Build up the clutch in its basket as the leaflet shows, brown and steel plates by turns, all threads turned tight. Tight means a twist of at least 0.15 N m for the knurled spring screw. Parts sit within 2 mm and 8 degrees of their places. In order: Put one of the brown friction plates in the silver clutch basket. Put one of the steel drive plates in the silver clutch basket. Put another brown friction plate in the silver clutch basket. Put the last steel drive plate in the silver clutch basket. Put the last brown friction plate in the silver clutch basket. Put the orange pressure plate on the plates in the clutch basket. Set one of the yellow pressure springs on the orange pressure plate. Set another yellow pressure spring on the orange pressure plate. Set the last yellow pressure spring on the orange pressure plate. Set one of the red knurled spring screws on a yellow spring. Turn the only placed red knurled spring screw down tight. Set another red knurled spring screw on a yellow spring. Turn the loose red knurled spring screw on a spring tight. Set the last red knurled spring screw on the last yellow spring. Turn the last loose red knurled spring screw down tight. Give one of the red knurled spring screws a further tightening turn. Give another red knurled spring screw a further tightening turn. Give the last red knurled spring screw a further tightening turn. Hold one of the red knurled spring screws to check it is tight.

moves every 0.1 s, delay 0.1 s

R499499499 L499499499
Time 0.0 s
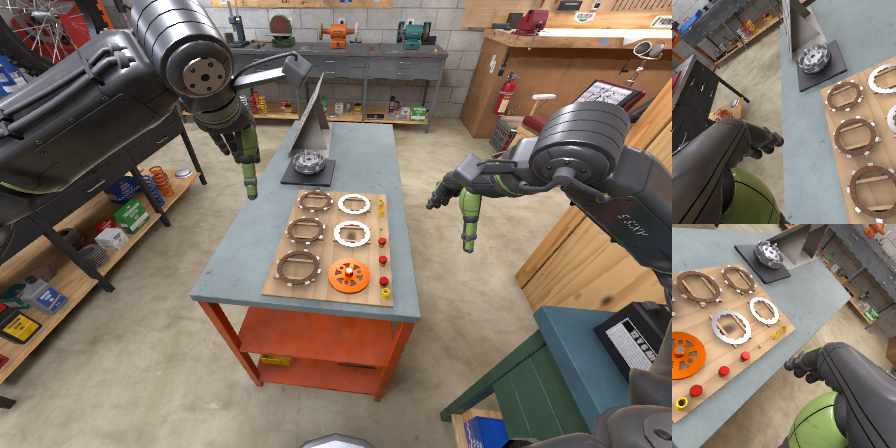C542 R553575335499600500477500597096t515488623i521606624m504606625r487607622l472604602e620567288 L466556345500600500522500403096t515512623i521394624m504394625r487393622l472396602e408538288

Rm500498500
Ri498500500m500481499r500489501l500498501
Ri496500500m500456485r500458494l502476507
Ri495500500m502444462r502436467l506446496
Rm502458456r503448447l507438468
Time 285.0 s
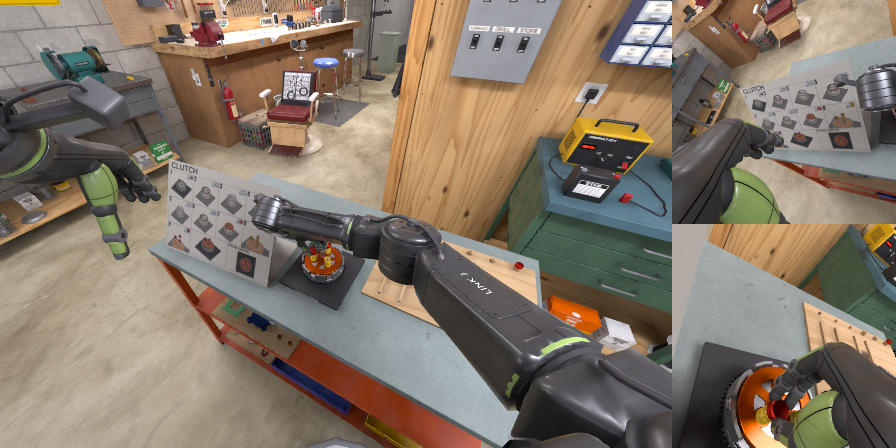C542 R486634372500600500579500561011t510534623i525559625m505561625r490544556l478542551e532576317 L433555315500600500522500403096t515512623i521394624m504394625r487393622l472396602e379539255

Rt499500500i500501500m500501500
Rt500498500i500502500m500503500
Rt500496500i500504500m500504500
Rt502491500i500509500m500509500r500498502l500499502
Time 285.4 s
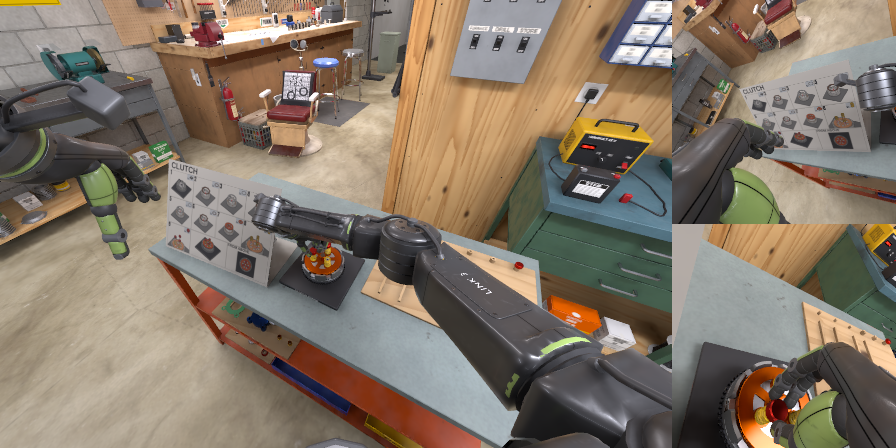C542 R487634372500600500580499560016t509531624i525562625m505563625r490544556l478542551e532576317 L433555315500600500522500403096t515512623i521394624m504394625r487393622l472396602e378539255

Rt504490500i500510500m501507500r500499503l500499503
Rt505493501i499506501r500498506l501497504
Rt503498500r500500504l501499505
R503491500500498500500t502501500i499499500m501504500r500500504
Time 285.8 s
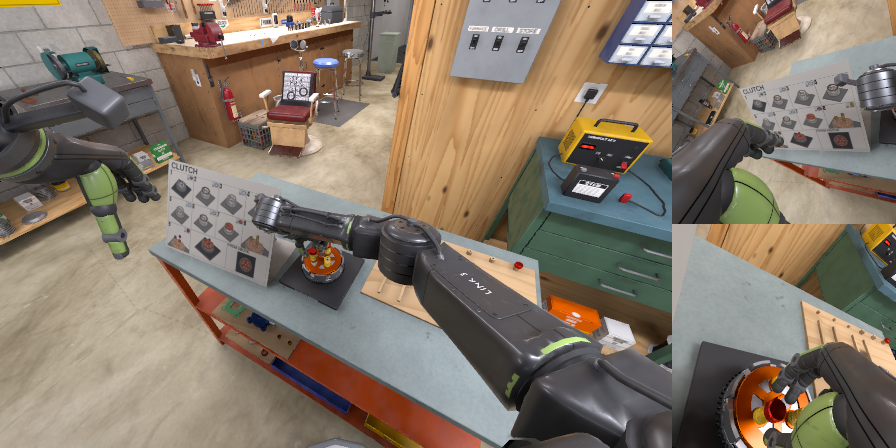C542 R487634372501600500580499560033t514522624i525571625m506568625r490542560l478539554e532576318 L433555315500600500522500403096t515512623i521394624m504394625r487393622l472396602e378539255

R505480500500496501500t501501500r500500502l500500503
R519479500500494501500m501501500r500500502
R539490500500492500500r500500502l500500502e547495511
R553499501500491500500m500499500r500500502
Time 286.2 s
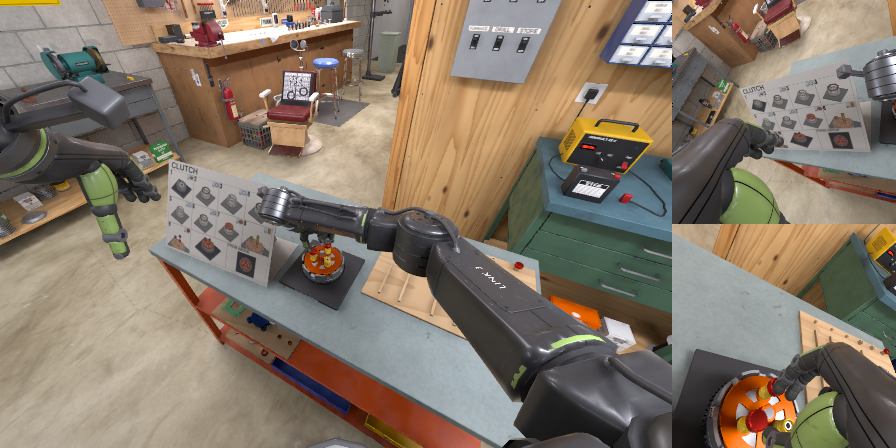C542 R492627372500600500576500565033t515523624i524570625m507572625r490542564l478539558e538574320 L433556315500600500522500403096t515512623i521394624m504394625r487393622l472396602e379539255

R557502501500491500500r500499501
R557503500500491500500r500499501
R556503500500491500500e559497492
R555503500500491500500r500499501e555494489
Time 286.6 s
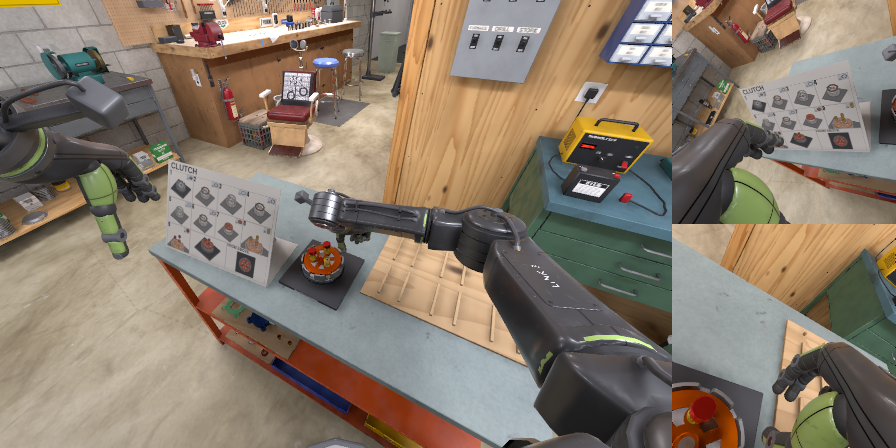C542 R516629372500600500566500575033t515523624i524570625m507571625r490541565l478539559e564573321 L433555315500600500522500403096t515512623i521394624m504394625r487393622l472396602e378539255

R556502501500490500500e555494484
R556503500500490500500e551494481
R557503500500491500500e548492478
R556503500500491500500
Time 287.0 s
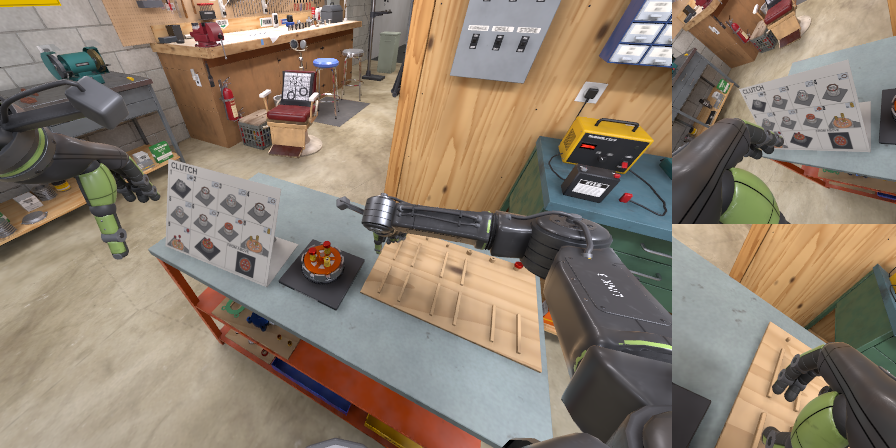C542 R540631373500600500555500584033t515523624i524570625m506571625r490540566l478539559e589571315 L433555315500600500522500403096t515512623i521394624m504394625r487393622l472396602e378539255

R556503500500491500500
R556503501501491499500
R556503501501491499500
R556503500500491500500
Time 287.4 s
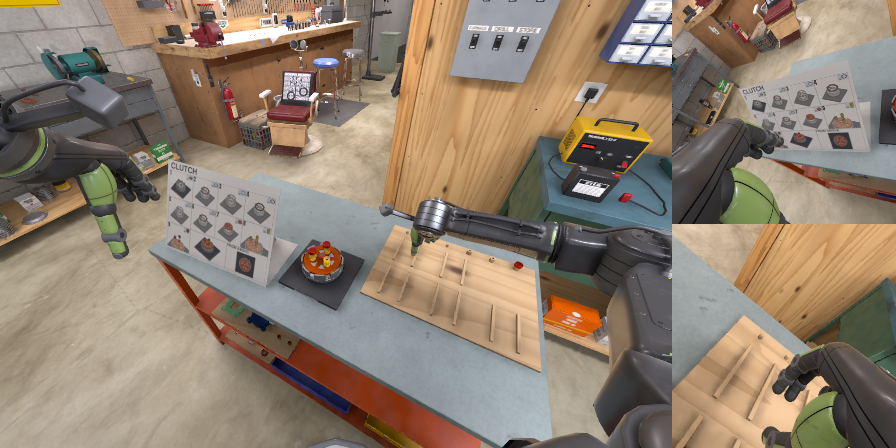C542 R564633373501600500543500590033t515523624i524570625m506571625r490540566l478539559e607568303 L433555315500600500522500403096t515512623i521394624m504394625r487393622l472396602e377539255

R556503500500491500500
R556503500500491499500
R556502500500491500500
R555503500500491500500
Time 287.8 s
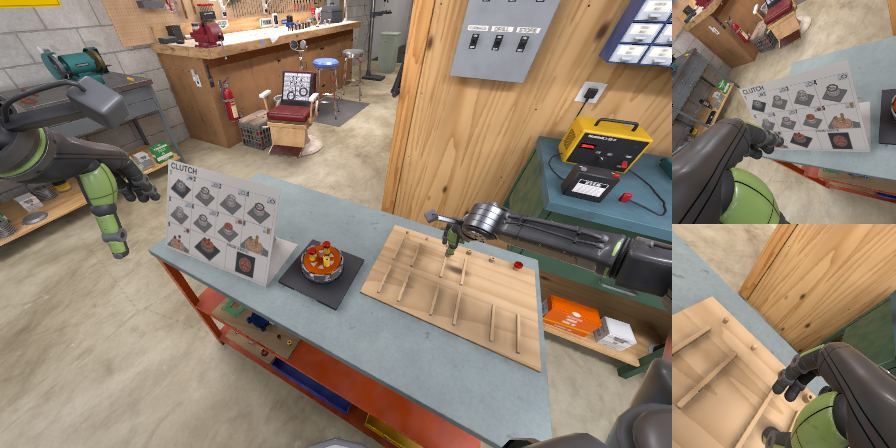C542 R587635374500600500530500595033t515523624i524570625m506571625r490540566l478539559e619564290 L433555315500600500522500403096t515512623i521394624m504394625r487393622l472396602e377539255

R555503500501491499500
R555503499500491499500
R556503499500491500500
R555503500500491500500e503496495
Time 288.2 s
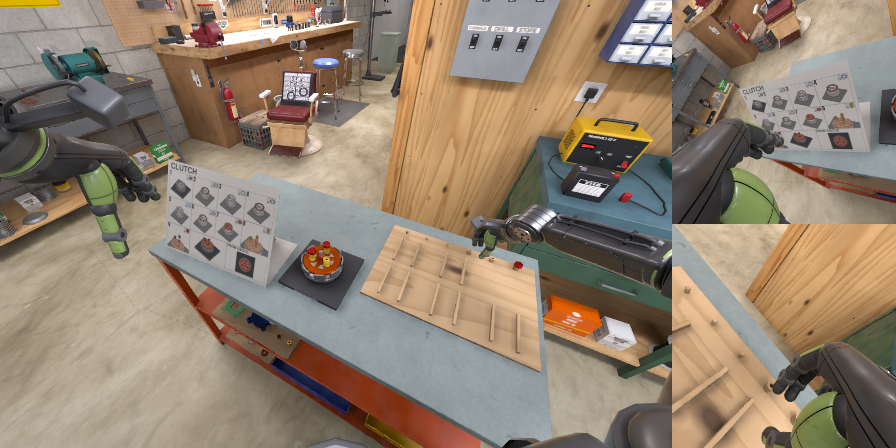C542 R611637374500600499517501599033t515523624i524570625m506571625r490540566l478539559e624561282 L433555315500600500522500403096t515512623i521394624m504394625r487393622l472396602e377539255

R554503499500492499500e500499500
R552503500500492499500e496504505
R550506498500492499500
R541510498500492499500
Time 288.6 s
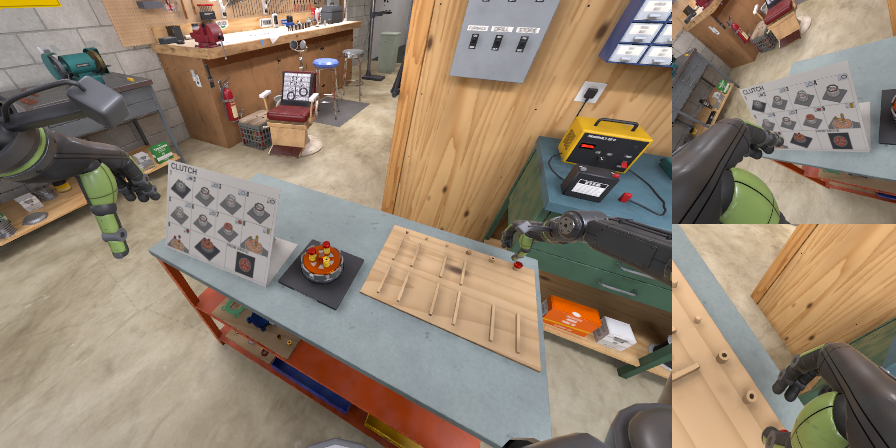C542 R634639375499600500505500600033t515523624i524570625m506571625r490540566l478539559e624562281 L432555315500600500522500403096t515512623i521394624m504394625r487393622l472396602e377540255

R524515498500493499500
R509514498
R502507498500498499500
hold
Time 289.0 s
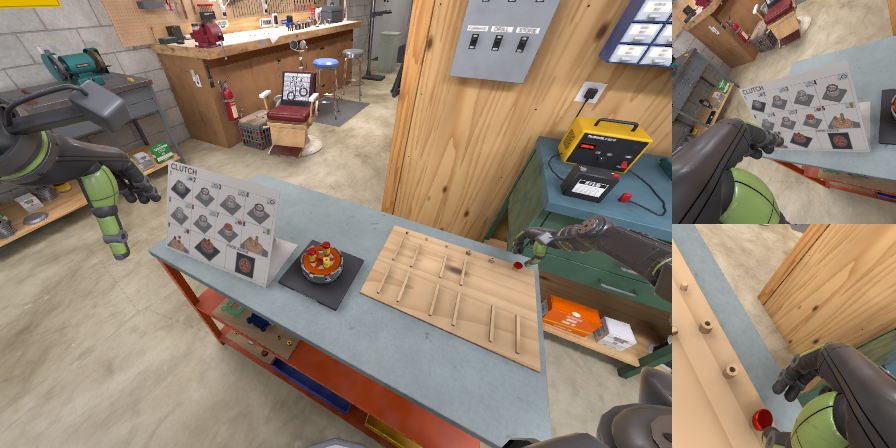C542 R644645374500600500497500600033t515523624i524570625m506571625r490540566l478539559e620568286 L432556315500600500522500403096t515512623i521394624m504394625r487393622l472396602e377540254

hold
hold
hold
R499498499
R497497499
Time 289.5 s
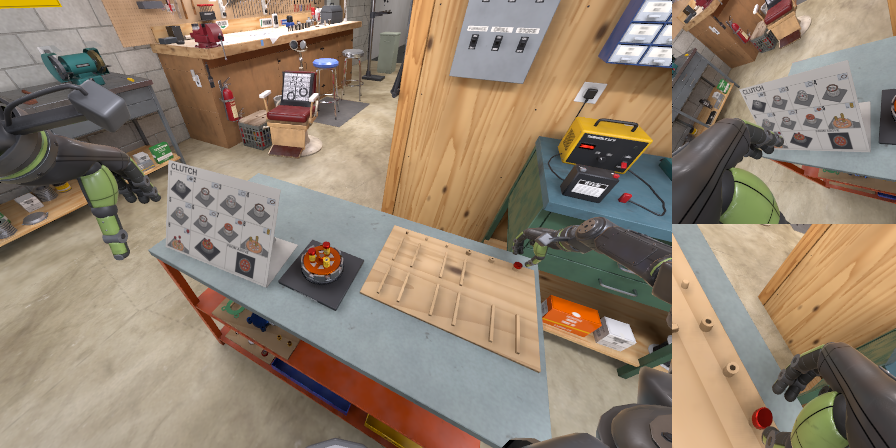C542 R644645374500600500496500600033t515523624i524570625m506571625r490540566l478539559e620569286 L432556315500600500522500403096t515512623i521394624m504394625r487393622l472396602e377539255

hold
hold
hold
hold
Re500505499
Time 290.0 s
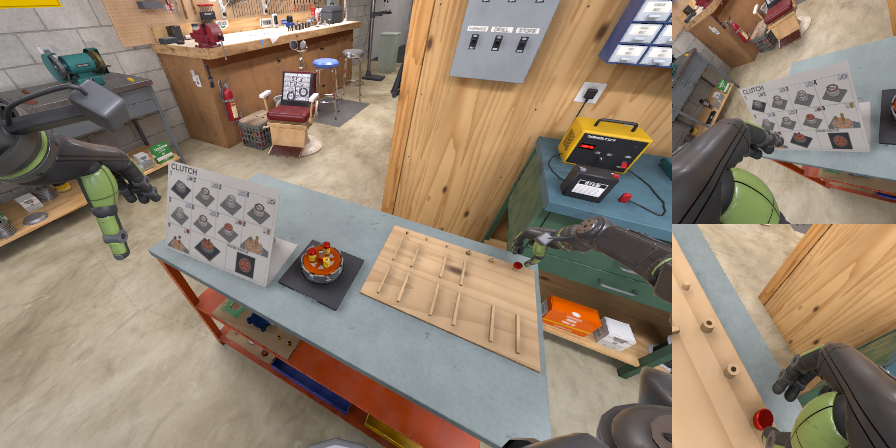C542 R643644374500600500496500600033t515523624i524570625m506571625r490540566l478539559e620568286 L432556315500600500522500403096t515512623i521394624m504394625r487393622l472396602e377539255

R499499499
Re499510497
hold
R500500497e499511497
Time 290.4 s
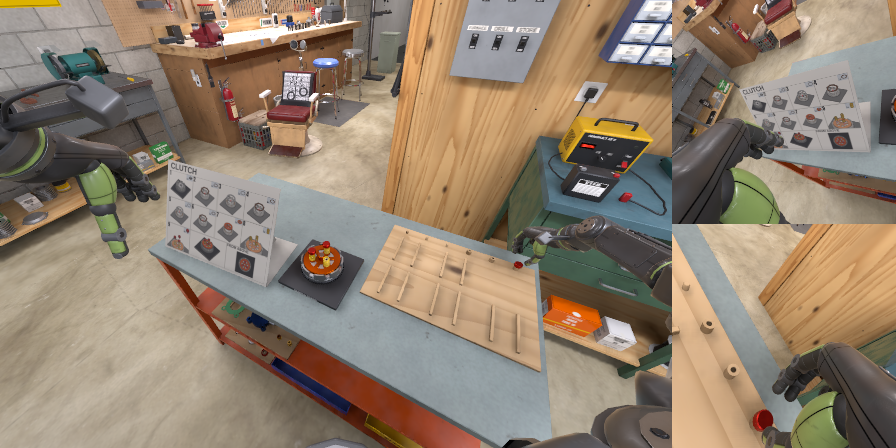C542 R643644375500600500496500600033t515523624i524570625m506571625r490540566l478539559e621570285 L432555315500600500522500403096t515512623i521394624m504394625r487393622l472396602e377539255

R499499498500500501500e498512497
Re497513497
R500498499
Re496511498
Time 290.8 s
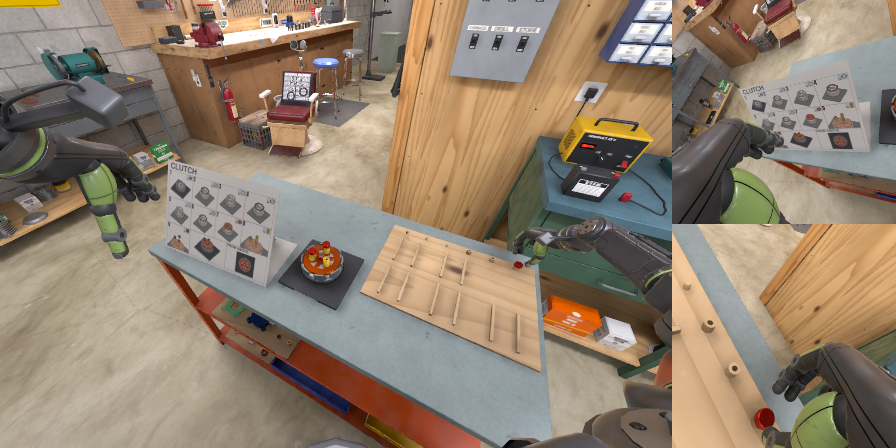C542 R643644374500600500496500600033t515523624i524570625m506571625r490540566l478539559e620575283 L432555315500600500522500403096t515512623i521394624m504394625r487393622l472396602e377539255

Re496513498
R500499497500501500500e496513497
Re496512498
Re495513500
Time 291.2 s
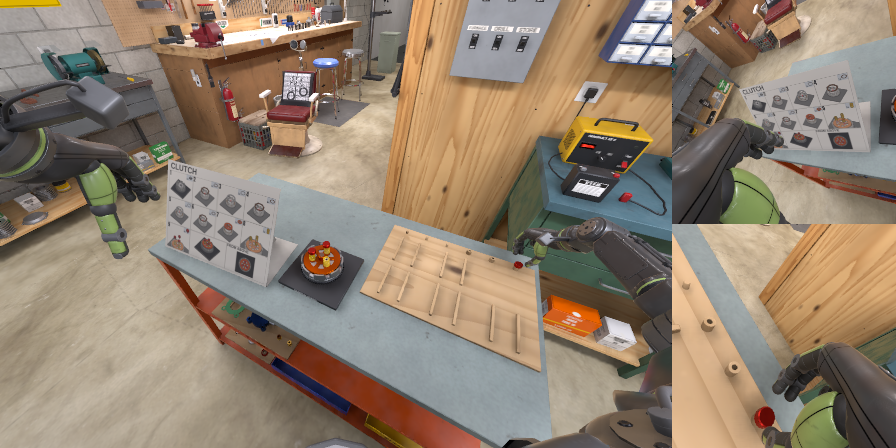C542 R643644374500600500496500600033t515523624i524570625m506571625r490540566l478539559e619579282 L432555315500600500522500403096t515512623i521394624m504394625r487393622l472396602e377539255

Re493514501
R499499499e492514501
Re492513502
R499499498e491513503
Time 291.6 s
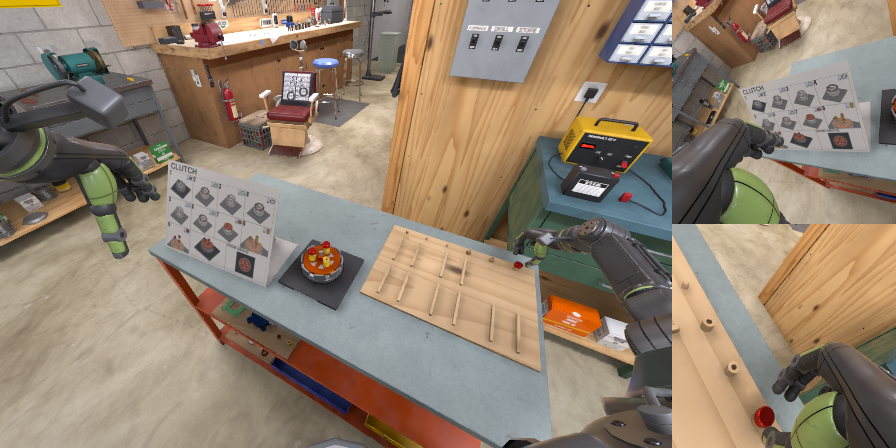C542 R643644375500600500496500600033t515523624i524570625m506571625r490540566l478539559e617585282 L432555315500600500522500403096t515512623i521394624m504394625r487393622l472396602e377539255

R500498498e490513504
Re489513505
Re488513506
R499498499e489510506
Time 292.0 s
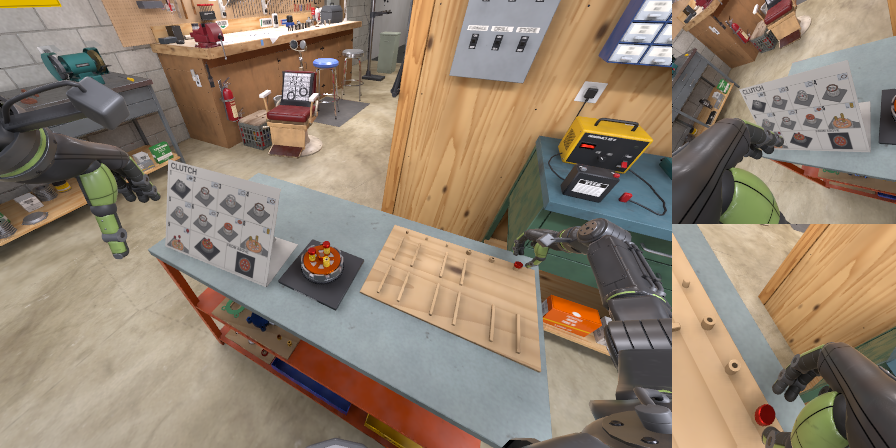C542 R643644375500600501496499600033t515523624i524570625m506571625r490540566l478539559e613591283 L432555315500600500522500403096t515512623i521394624m504394625r487393622l472396602e377539255

Re494505504
R499498499
hold
hold
R499506498499501500500
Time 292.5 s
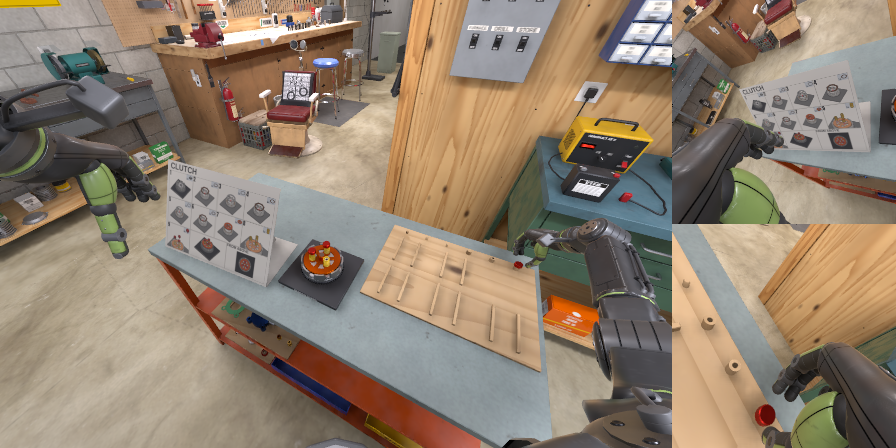C542 R643644375500600501496499600033t515523624i524570625m506571625r490540566l478539559e610593284 L432555315500600500522500403096t515512623i521394624m504394625r487393622l472396602e377539255

R499514498
R498515498499500500500
R499511498
R499505498
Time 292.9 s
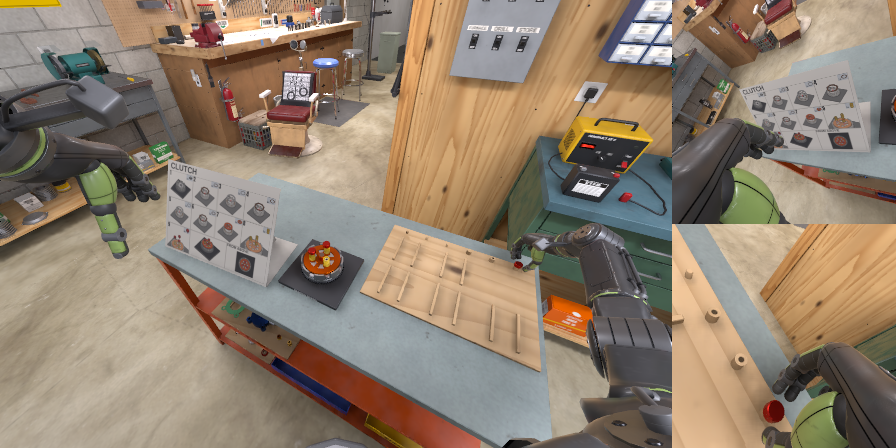C542 R643649374500600499496501600033t515523624i524570625m506571625r490540566l478539559e609594286 L432555315500600500522500403096t515512623i521394624m504394625r487393622l472396602e377539255

hold
hold
R500498499t500504500i500496500m500496500
hold
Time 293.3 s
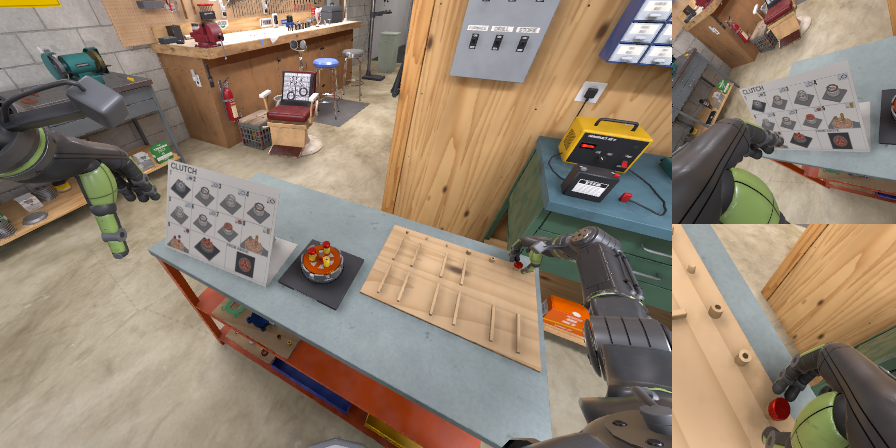C542 R643650374500600499496501600032t515523624i524570625m506571625r490540566l478539559e608594286 L432555315500600500522500403096t515512623i521394624m504394625r487393622l472396602e377539255

Rt500504500i500496500m500496500
Rt500504500i500496500m500496500
Ri500496500m500496500
Rt500503500i500496500m500496500
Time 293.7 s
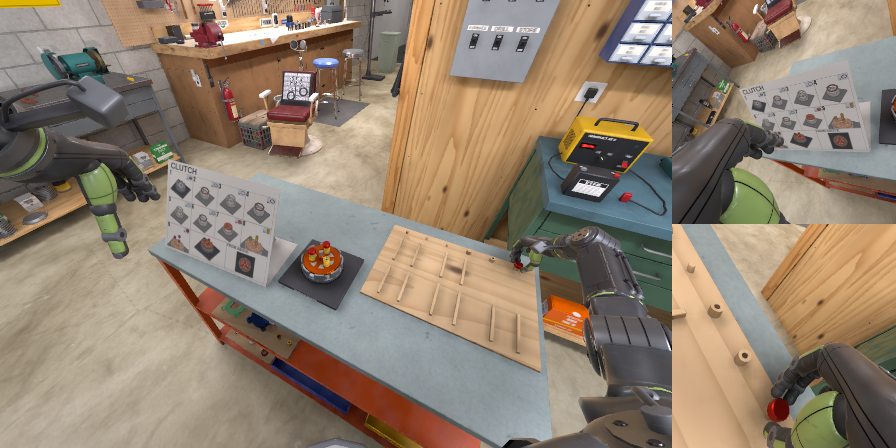C542 R643650374500600499496501600022t515528624i524565625m506566625r490540566l478539559e608594286 L432555315500600500522500403096t515512623i521394624m504394625r487393622l472396602e377539255

Rt500504500i500495500m500501500
Ri500497500m500501500
Rt500504500i500501500
Rt500502499i499498499m500497499
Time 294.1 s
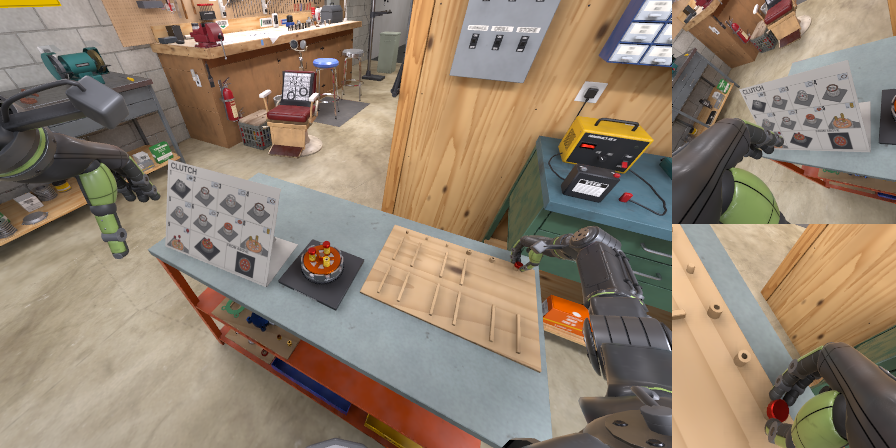C542 R643650374500600499496501600018t515531624i524562626m506565625r490540566l478539559e608594286 L432555315500600500522500403096t515512623i521394624m504394625r487393622l472396602e377539255

Rt501505498i499495498m500495499r500500498l501500498
Rt501507497i499493498m500494498r500500497
R499497499t501506499i499494499m500496499l501500497
R499489499i499495499r500500497
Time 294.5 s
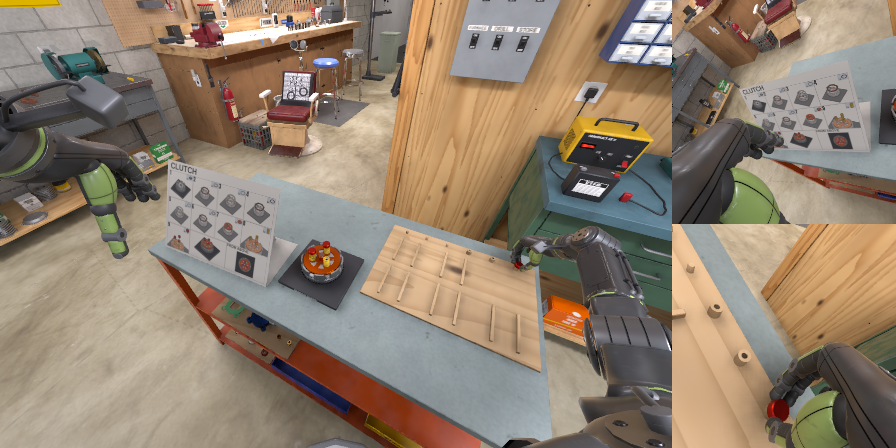C542 R643650374500600499496501600016t515532624i524561625m507564625r490540564l479539558e608594286 L432555315500600500522500403096t515512623i521394624m504394625r487393622l472396602e377539255

R500479499r500500497l500500498
R500473498t501507498r500500497l500500498
R499471499i499496499m499498499r500500497l500501498
R499469499500498500500
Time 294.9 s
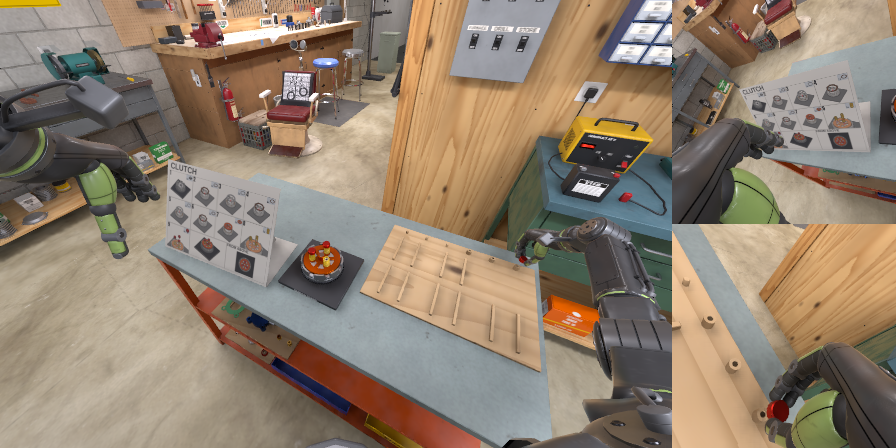C542 R643642374500600499496501600016t515532624i524561625m507563625r490540561l479540555e610593285 L432555315500600500522500403096t515512623i521394624m504394625r487393622l472396602e377539255

R498466500500496500500r500501497l500501498
R490464500500493500500
R480466498500491500500
R465478497501490501500t500506498r499501499l500501498
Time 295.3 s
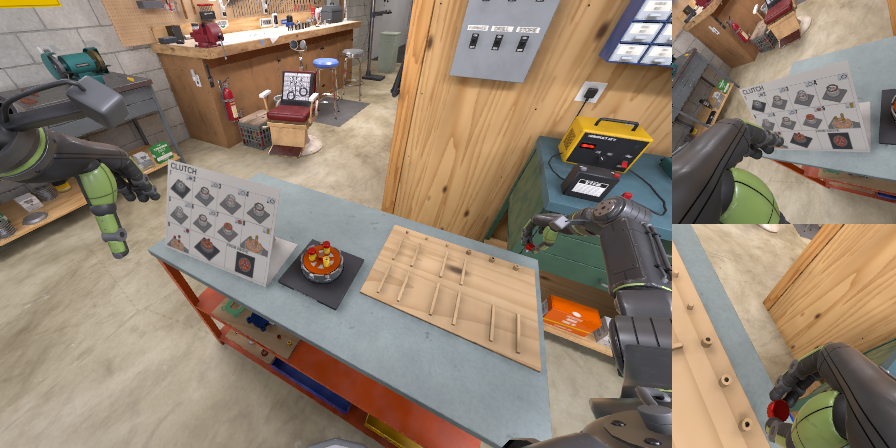C542 R640628374501600499489501599016t515532624i524561626m506564625r491541558l479541553e613590284 L432555315500600500522500403096t515512623i521394624m504394625r487393622l472396602e377539255

R453491496501490501500t500507498i499495498m500497499
R447497496500490501500t501508498i499494498m500496499r499501499
R445498496500490501500t501509498r500501499
R445498497500490500500
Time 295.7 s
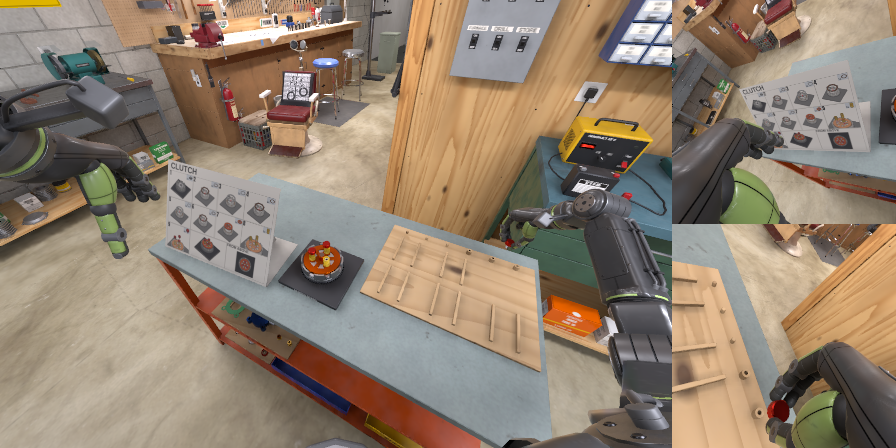C542 R621625373500600500474500596015t515532624i524561625m506563625r490542557l478542551e613594279 L432555315500600500522500403096t515512623i521394624m504394625r487393622l472396602e377539255

R445499497500490500500t501510497i499494498m500496498r500501499
R446498497500490501500t501509498m500496499r500501499
R446499496500490501500t501507498i499495499m500497499
R446498496500490501500t501508498
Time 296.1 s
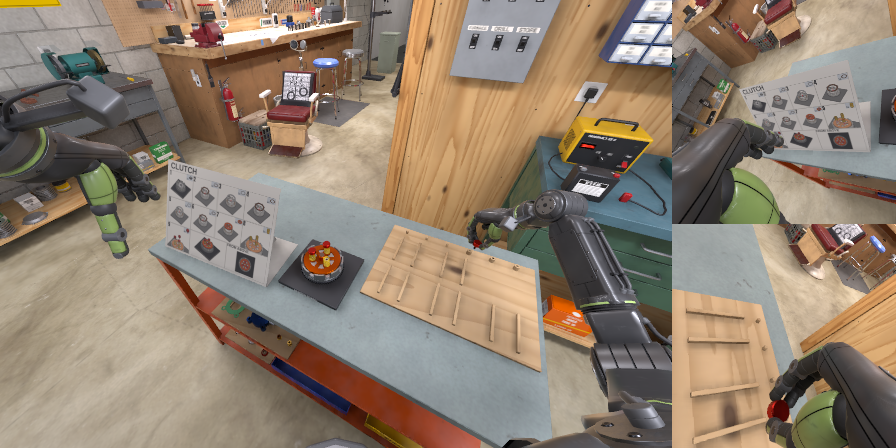C542 R597625372501600499459501591015t515532624i524561625m506563625r490543556l478542551e610599279 L433555315500600500522500403096t515512623i521394624m504394625r487393622l472396602e377539255

R446498496500490501500t501507498
R445498497500490501500
R445498497501490500500
R445498496500490500500
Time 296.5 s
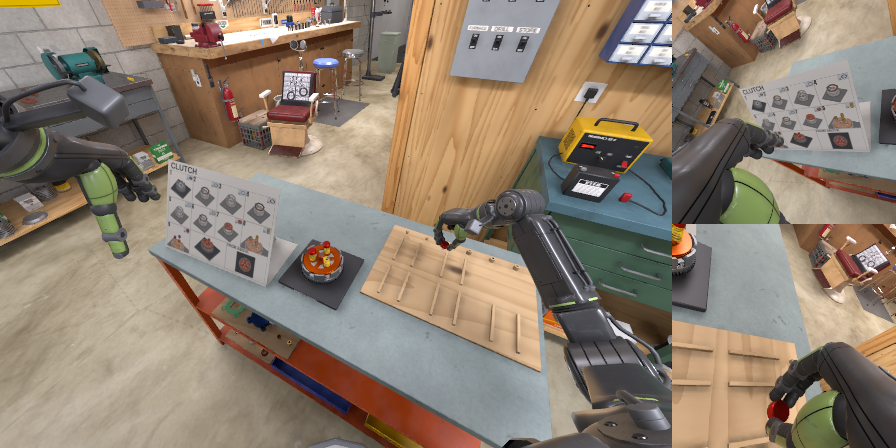C542 R574625370500600499446501584015t515532624i524561626m506563625r490543556l478542551e604603282 L433555315500600500522500403096t515512623i521394624m504394625r487393622l472396602e377539255

R445498496500489501500
R446498497500490501500
R446499496500490501500
R446499496500490500500e472507516
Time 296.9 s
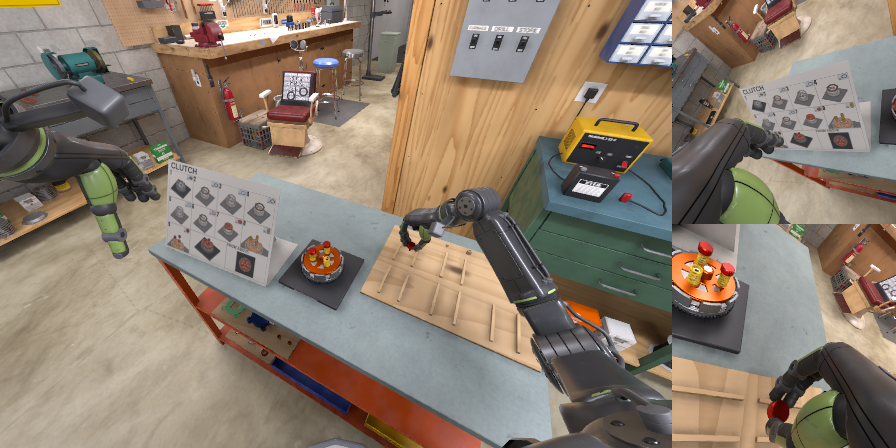C542 R551625369501600499434501575015t515532624i524561626m506563625r490543556l478542551e596606287 L433555315500600500522500403096t515512623i521394624m504394625r487393622l472396602e378539255

R446498496501490500500e470506516
R445498496501490501500e470504516
R446498496500490501500e469502516
R446499496500490500500
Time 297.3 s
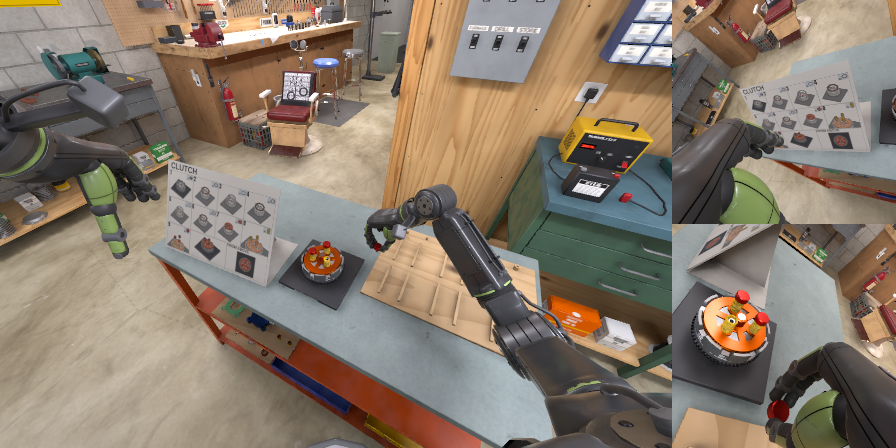C542 R528625367500600500423501564015t515532624i524561626m506563625r490543556l478542551e584608294 L433555315500600500522500403096t515512623i521394624m504394625r487393622l472396602e378539255

R447499496500490500500
R447499496500490501500
R451499496500490501500
R463500496501493500500
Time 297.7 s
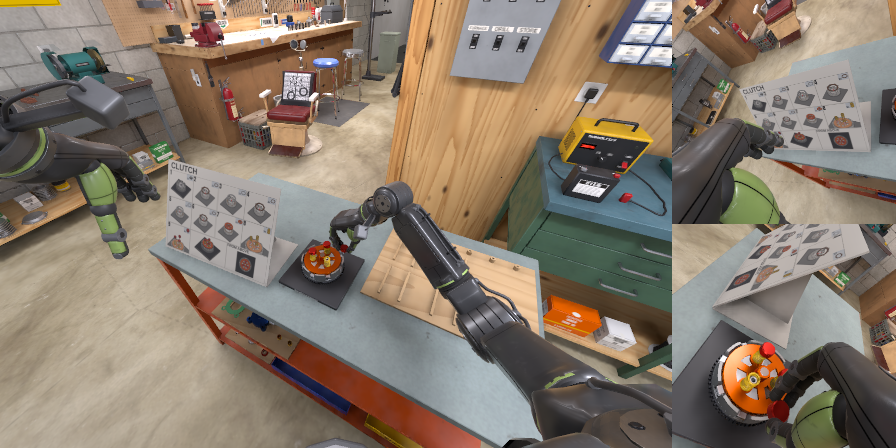C542 R505625366501600499415501552015t515532624i524561626m506563625r490543556l478542551e570608300 L433555315500600500522500403096t515512623i521394624m504394625r487393622l472396602e378539255

R477502497501495500500
R490501498
R498500499
R502499500500500501500
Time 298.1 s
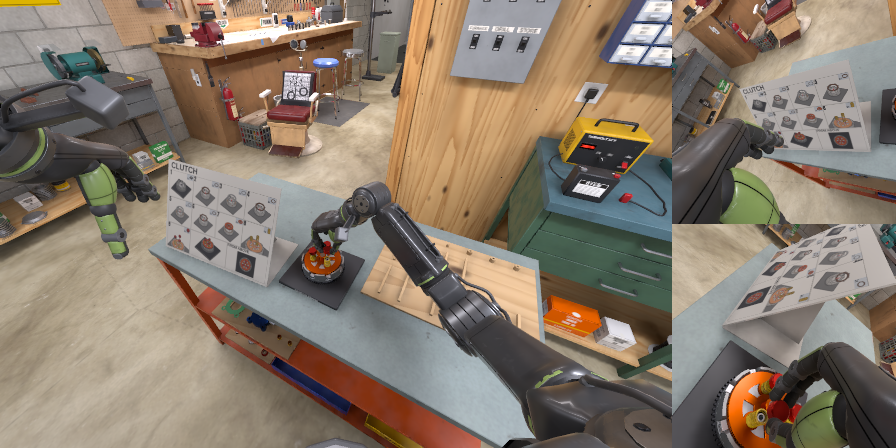C542 R496626365501600500412501547015t515532624i524561626m506563625r490543556l478542551e563607303 L433555315500600500522500403096t515512623i521394624m504394625r487393622l472396602e378539255

hold
hold
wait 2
R502499499
R503500499
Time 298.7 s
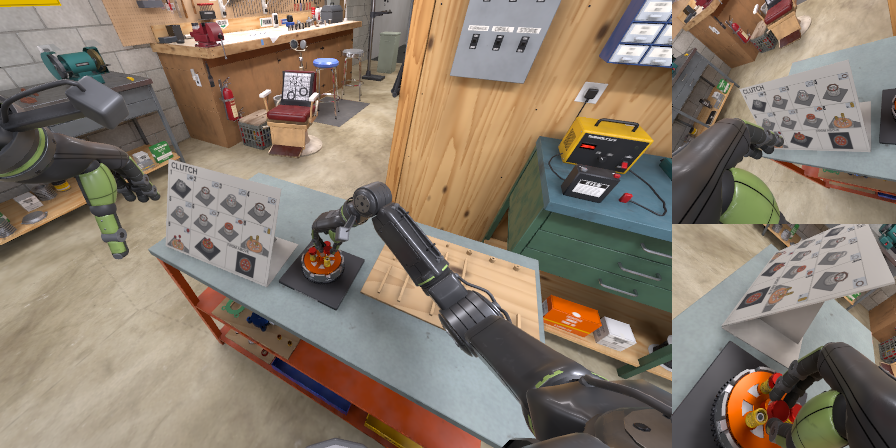C542 R496626365500600500411500547015t515532624i524561626m506563625r490543556l478542551e563607303 L433555315500600500522500403096t515512623i521394624m504394625r487393622l472396602e378539255

hold
hold
hold
R499505498
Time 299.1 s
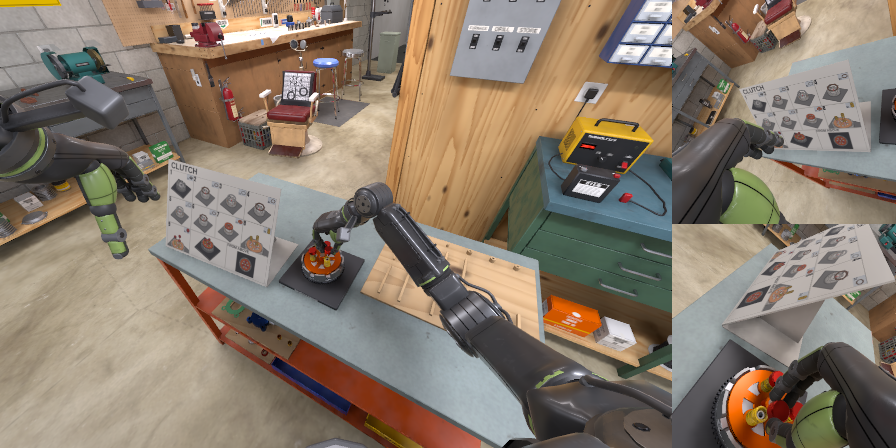C542 R497626365500600500411500547015t515532624i524561626m506563625r490543556l478542551e563607303 L433555315500600500522500403096t515512623i521394624m504394625r487393622l472396602e378539255

R498511497
R499511498
R500508499
R501506499
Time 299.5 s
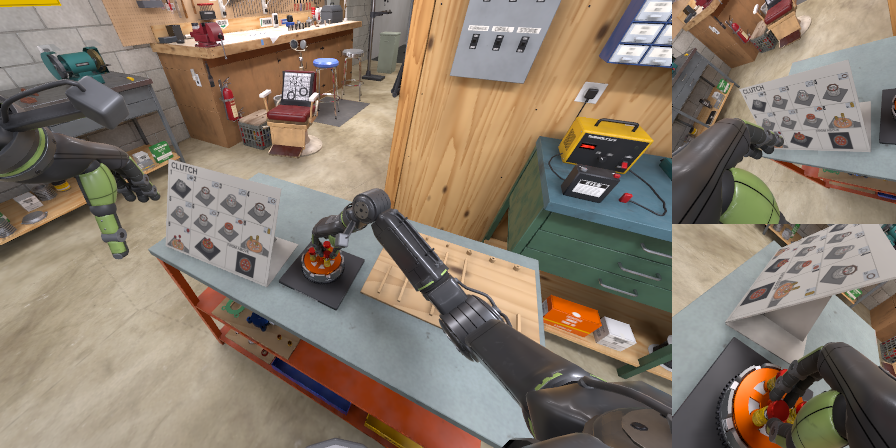C542 R496630365500600500411500547015t515532624i524561626m506563625r490543556l478542551e563608301 L433555315500600500522500403096t515512623i521394624m504394625r487393622l472396602e378539255

R501506499
hold
hold
Rt501507498i499494498
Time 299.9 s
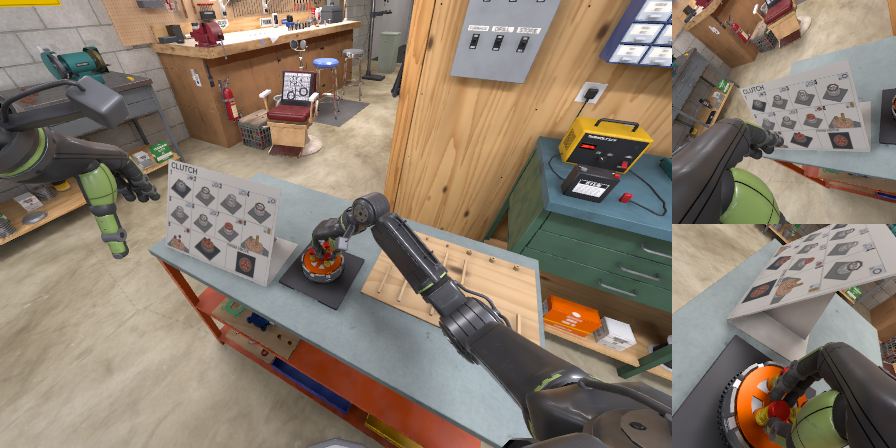C542 R496632365500600500411500547015t515532624i524561626m506564625r490543556l478542551e563609301 L433555315500600500522500403096t515512623i521394624m504394625r487393622l472396602e378539255

Rt501506499i499495498
R501500499500502500500t501508498i499494498m500496498r500500501
R501500499500511500500t501511497i499492498m500494498
R501500498500522500500t502514496i499491497m500493497
R501500498500535500500t502516495i498490497m500492497r500500499
R501500498500545500500t503518494i498490496m500490496
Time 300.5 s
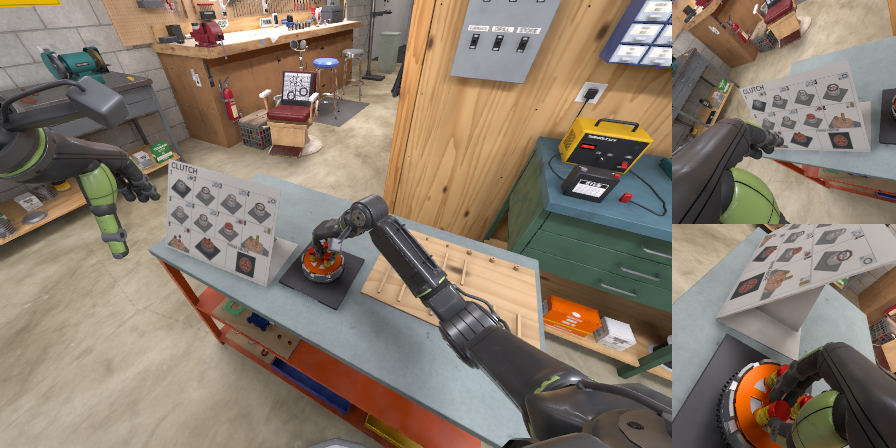C542 R496633365500600500420500560014t514533624i524560626m506564625r490543557l478542551e563611299 L433555315500600500522500403096t515512623i521394624m504394625r487393622l472396602e378539255

R501500498499549500500t503517494e484506494
R501499499499550500500i498489496e490494508
R501499499500550500500t504516495e489485517
R502499499500550500500e475487514
